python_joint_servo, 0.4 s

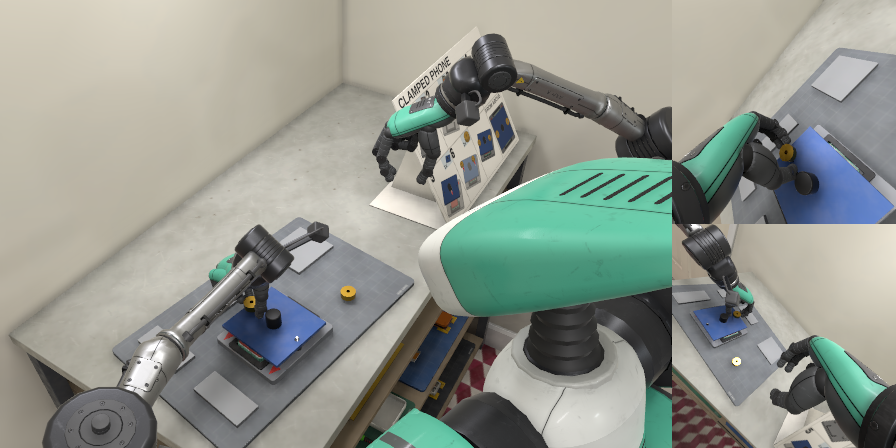R joints 124 64 -73 117 -81 83 -154, 467 -160 251, 1 0 -100, 84 54 1, 34, tips 15 22 124, 24 71 125, 6 72 125, -10 41 66, -21 39 60. L joints 121 45 -104 114 66 -68 71, 557 98 60, -1 0 -100, -100 7 1, 32, tips 15 -23 124, 23 -71 125, 7 -70 126, -10 -40 66, -21 -40 59. Torso joints 152. Base. Camera -58 425 795, 59 -49 -64, -65 -76 -1
right.servo_j([2.168, 1.110, -1.268, 2.048, -1.415, 1.440, -2.692])
right.gripper.move(0.034)
right.move_thumb(0.015, 0.022, 0.124)
right.move_index(0.024, 0.071, 0.125)
right.move_middle(0.006, 0.072, 0.125)
right.move_ring(-0.010, 0.041, 0.066)
right.move_little(-0.021, 0.039, 0.060)
left.servo_j([2.118, 0.791, -1.821, 1.983, 1.150, -1.189, 1.237])
left.gripper.move(0.032)
left.move_thumb(0.015, -0.023, 0.124)
left.move_index(0.023, -0.071, 0.125)
left.move_middle(0.007, -0.070, 0.126)
left.move_ring(-0.010, -0.040, 0.066)
left.move_little(-0.021, -0.040, 0.059)
torso.move(0.152)
base.move(0.000, 0.000, 0.000)

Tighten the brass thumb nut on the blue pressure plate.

right.servo_j([2.169, 1.109, -1.267, 2.047, -1.414, 1.441, -2.692])
left.servo_j([2.090, 0.466, -1.796, 1.751, 1.229, -1.758, 2.073])
left.move_little(-0.022, -0.040, 0.058)
